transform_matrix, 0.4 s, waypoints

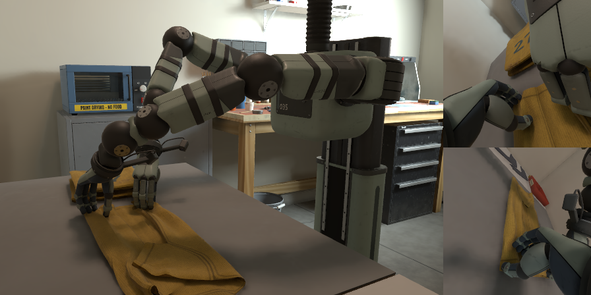R 520 -39 14, 2 3 -100, 50 86 3, 33, tips 13 16 104, 17 62 105, 3 62 105, -10 63 102. L 638 -41 16, 1 -3 -100, -40 92 -3, 34, tips 13 -16 104, 17 -62 106, 3 -62 105, -10 -63 103. Base. Camera 795 773 310, -49 -85 -19, -87 50 1
right matrix: -0.864 0.503 0.015 0.520 0.503 0.864 0.031 -0.039 0.002 0.035 -0.999 0.014; gripper: 0.033; thumb: 0.013 0.016 0.104; index: 0.017 0.062 0.105; middle: 0.003 0.062 0.105; ring: -0.010 0.063 0.102
left matrix: -0.918 -0.396 0.011 0.638 -0.396 0.918 -0.028 -0.041 0.000 -0.030 -1.000 0.016; gripper: 0.034; thumb: 0.013 -0.016 0.104; index: 0.017 -0.062 0.106; middle: 0.003 -0.062 0.105; ring: -0.010 -0.063 0.103
base: 0.000 0.000 0.000

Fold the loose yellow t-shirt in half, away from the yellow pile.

right matrix: -0.863 0.506 0.012 0.520 0.506 0.862 0.030 -0.040 0.005 0.032 -0.999 0.011; gripper: 0.025; thumb: 0.013 0.021 0.104; index: 0.018 0.057 0.105; middle: 0.004 0.057 0.105; ring: -0.010 0.058 0.102
left matrix: -0.919 -0.394 0.012 0.638 -0.394 0.919 -0.027 -0.041 0.000 -0.030 -1.000 0.011; gripper: 0.025; thumb: 0.013 -0.021 0.104; index: 0.017 -0.056 0.106; middle: 0.003 -0.058 0.105; ring: -0.010 -0.057 0.102
